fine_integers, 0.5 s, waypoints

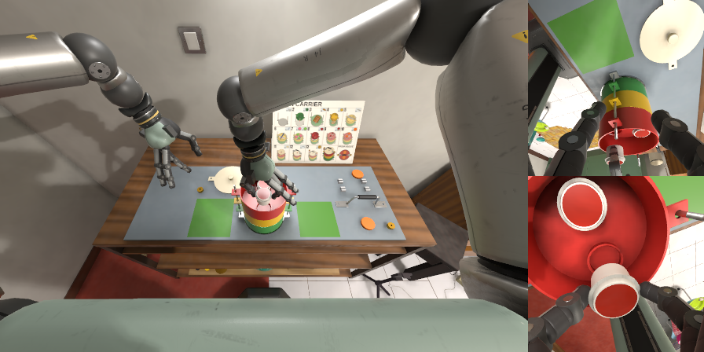R 421 4 237, -16 -16 -97, -23 -95 20, 44, tips 0 -32 145, 23 93 137, 0 30 147, -23 93 137. L 509 239 282, -10 -36 -93, 90 -42 7, 45, tips 0 44 145, 23 -92 137, 0 -18 157, -23 -92 137. Base. Head 0 52. Camera 130 5 699, 61 0 -79, 0 -100 0
42056,360,23685,29283,-3654,-2075,4408,0,-3201,14477,2303,9264,13737,0,2977,14665,-2303,9265,13736,50930,23904,28238,24178,15167,-4136,4478,0,4448,14504,2303,-9243,13700,0,-1800,15690,-2303,-9233,13661,0,0,0,-13,9073

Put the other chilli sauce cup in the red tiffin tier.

42056,360,20685,29355,-3647,-2047,3007,0,-2888,14413,2303,9256,13744,0,2466,14592,-2303,9257,13743,50897,23740,28320,24203,15173,-4128,4480,0,4476,14529,2303,-9225,13697,0,-1843,15707,-2303,-9191,13726,4,-3,5,6,9074
